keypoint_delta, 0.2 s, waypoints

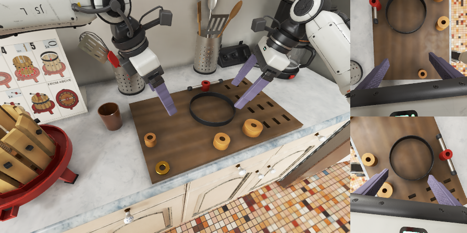R 210 340 435, -34 94 5, 16 1 99, 114. L -38 309 372, 29 95 14, 47 -1 -88, 114. Base. Head 1 46. Camera 456, 0 72 69, 100 0 0

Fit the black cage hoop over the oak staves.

R500513526552510486503508489 L532536539503492486551490505 B500500500 E500499
